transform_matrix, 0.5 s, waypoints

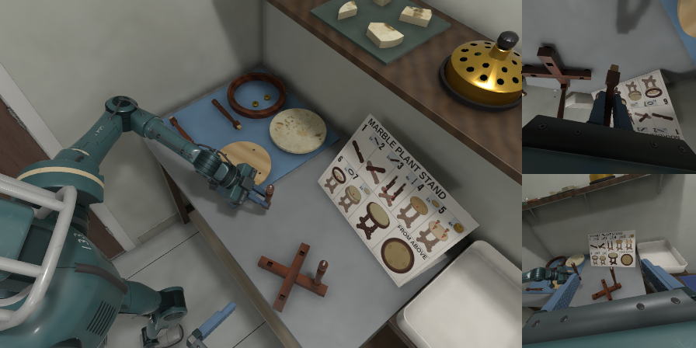R 407 -175 442, 78 55 -29, 58 -82 1, 110. L 517 234 140, 68 -31 -66, 57 80 21, 14. Base. Camera 395 -286 1073, 12 54 -83, 98 -22 -1
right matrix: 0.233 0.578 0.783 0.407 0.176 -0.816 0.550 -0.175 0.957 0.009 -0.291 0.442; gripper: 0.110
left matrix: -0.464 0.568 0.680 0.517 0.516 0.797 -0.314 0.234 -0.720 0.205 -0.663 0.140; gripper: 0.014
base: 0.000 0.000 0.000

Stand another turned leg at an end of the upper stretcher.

right matrix: 0.232 0.578 0.782 0.407 0.175 -0.816 0.551 -0.175 0.957 0.009 -0.291 0.442
left matrix: -0.440 0.616 0.653 0.577 0.358 0.787 -0.502 0.113 -0.823 0.013 -0.567 0.125; gripper: 0.000
base: 0.000 0.000 -0.001
